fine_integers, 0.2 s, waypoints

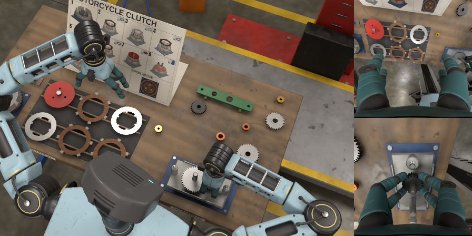R 320 -181 60, 0 0 -100, -100 10 0, 20, tips 19 -19 130, 19 18 130, -19 20 131, -19 -22 131. L 433 199 308, 0 0 -100, 0 -100 0, 112, tips 19 66 131, 19 -66 131, -19 -66 131, -19 66 131. Base. Camera -161 -191 1466, 43 12 -90, 29 -96 1
31992,-18150,6039,21115,-23242,33,2034,1900,-1863,12965,1857,1791,13007,-1857,2036,13070,-1857,-2151,13067,43288,19936,30751,31400,15,36,11170,1858,6610,13105,1857,-6606,13105,-1857,-6606,13105,-1857,6613,13102,0,0,0

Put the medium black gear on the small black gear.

32004,-18137,5298,21128,-23252,55,543,1822,-662,12557,2057,-210,12206,-1657,-365,12070,-1657,349,12067,43271,19958,30750,31402,14,46,11170,1858,6610,13105,1857,-6606,13105,-1857,-6606,13105,-1857,6613,13102,18,8,1
